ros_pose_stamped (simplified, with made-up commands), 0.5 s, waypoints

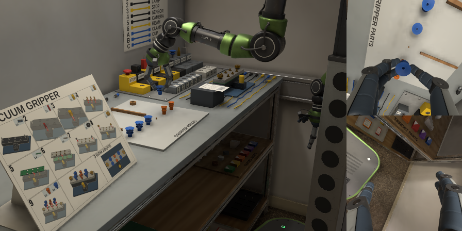R 147 -236 720, 44 -24 -87, 64 -60 49, 126, tips 0 -75 146, 12 74 147, -12 74 147. L 475 372 994, -5 -3 -100, 83 56 -6, 17, tips 0 18 145, 12 -16 147, -12 -17 146. Base. Camera -614 1408 1440, 66 -67 -35, -71 -70 1
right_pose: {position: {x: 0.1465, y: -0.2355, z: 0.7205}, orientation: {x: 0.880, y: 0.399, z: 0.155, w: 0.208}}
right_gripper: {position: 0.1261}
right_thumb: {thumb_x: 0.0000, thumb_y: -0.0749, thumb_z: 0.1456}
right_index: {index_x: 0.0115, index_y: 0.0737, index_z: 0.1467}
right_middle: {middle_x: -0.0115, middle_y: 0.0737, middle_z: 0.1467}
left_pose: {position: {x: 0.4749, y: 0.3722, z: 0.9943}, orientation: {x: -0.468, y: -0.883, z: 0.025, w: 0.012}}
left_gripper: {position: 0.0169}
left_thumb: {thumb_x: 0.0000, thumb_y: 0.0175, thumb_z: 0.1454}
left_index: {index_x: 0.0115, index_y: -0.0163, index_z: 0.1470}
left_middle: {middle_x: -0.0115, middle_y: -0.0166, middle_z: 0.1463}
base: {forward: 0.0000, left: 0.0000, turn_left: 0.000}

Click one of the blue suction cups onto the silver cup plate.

right_pose: {position: {x: 0.1467, y: -0.2357, z: 0.7204}, orientation: {x: 0.880, y: 0.399, z: 0.155, w: 0.207}}
right_thumb: {thumb_x: 0.0000, thumb_y: -0.0748, thumb_z: 0.1456}
right_index: {index_x: 0.0115, index_y: 0.0736, index_z: 0.1468}
right_middle: {middle_x: -0.0115, middle_y: 0.0736, middle_z: 0.1468}
left_pose: {position: {x: 0.4969, y: 0.2470, z: 1.0168}, orientation: {x: -0.583, y: -0.812, z: 0.027, w: 0.018}}
left_gripper: {position: 0.0019}
left_thumb: {thumb_x: 0.0000, thumb_y: 0.0093, thumb_z: 0.1428}
left_index: {index_x: 0.0115, index_y: -0.0082, index_z: 0.1440}
left_middle: {middle_x: -0.0115, middle_y: -0.0106, middle_z: 0.1441}
base: {forward: -0.0001, left: 0.0000, turn_left: 0.000}
